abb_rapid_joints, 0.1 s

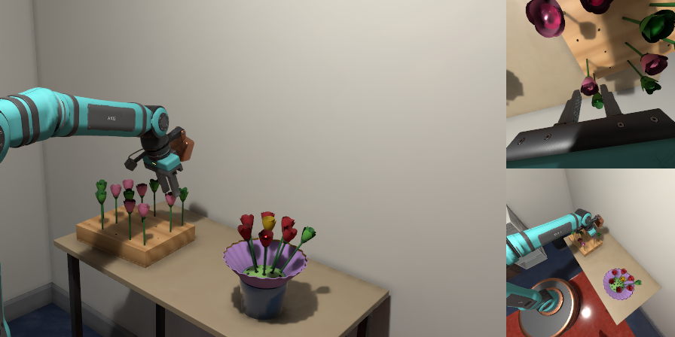R joints 2 -2 106 -7 58 21, 698 -42 179, 32 -11 -94, 34 94 0, 36. Base. Camera -539 -761 735, 88 34 -32, 38 -93 6
MoveAbsJ [1.8,-2.4,105.9,-6.9,57.8,21.0], vmax, fine, tool0;
g_MoveTo 35.8;
Set_base [0.0,0.0,0.0];

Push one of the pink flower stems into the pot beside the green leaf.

MoveAbsJ [1.6,-2.2,108.3,-7.9,54.9,21.8], vmax, fine, tool0;
g_MoveTo 35.7;
Set_base [-0.1,0.0,0.0];
